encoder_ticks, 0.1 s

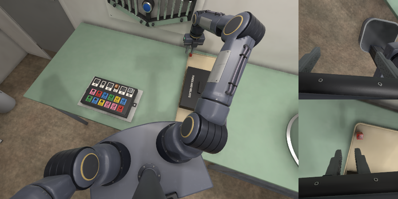R joints 29 55 12 59 -32 63 5, 578 -430 72, -1 0 -100, -23 -97 0, 25. L joints -7 -31 -33 106 -34 91 -20, 172 460 357, 0 0 -100, 10 -99 0, 110. Torso joints 575. Base. Head -15 66. Camera 29 -16 745, 39 -10 -91, -26 -97 0
2372,2679,2184,2715,1681,2764,2108,25,1963,1701,1677,3252,1657,3088,1816,110,575,0,0,2048,1878,2800

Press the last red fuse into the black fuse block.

2390,2729,2177,2615,1696,2790,2096,25,1963,1700,1678,3252,1657,3088,1816,110,574,0,0,2048,1879,2800
